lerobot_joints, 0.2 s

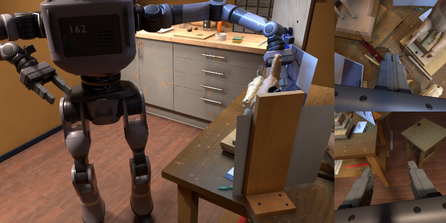R joints 90 64 -102 137 45 -32 -134, 410 -107 1057, 53 65 -53, 77 -64 -1, 60. L joints 61 98 -73 74 -62 47 -46, 407 681 1015, 60 -1 -80, -17 -98 -11, 1. Torso joints 433. Camera 1277 74 1413, -87 17 -46, 20 98 -2
{"right_j1.pos": 90.5, "right_j2.pos": 64.1, "right_j3.pos": -101.6, "right_j4.pos": 136.8, "right_j5.pos": 44.6, "right_j6.pos": -32.2, "right_j7.pos": -134.2, "right_grip.pos": 64, "left_j1.pos": 60.7, "left_j2.pos": 98.5, "left_j3.pos": -73.0, "left_j4.pos": 74.0, "left_j5.pos": -61.7, "left_j6.pos": 47.3, "left_j7.pos": -46.3, "left_grip.pos": 1, "t1.pos": 433.0}

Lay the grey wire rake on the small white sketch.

{"right_j1.pos": 90.5, "right_j2.pos": 64.1, "right_j3.pos": -101.6, "right_j4.pos": 136.8, "right_j5.pos": 44.6, "right_j6.pos": -32.2, "right_j7.pos": -134.2, "right_grip.pos": 64, "left_j1.pos": 61.5, "left_j2.pos": 100.0, "left_j3.pos": -68.2, "left_j4.pos": 75.3, "left_j5.pos": -65.0, "left_j6.pos": 52.5, "left_j7.pos": -42.4, "left_grip.pos": 0, "t1.pos": 433.0}
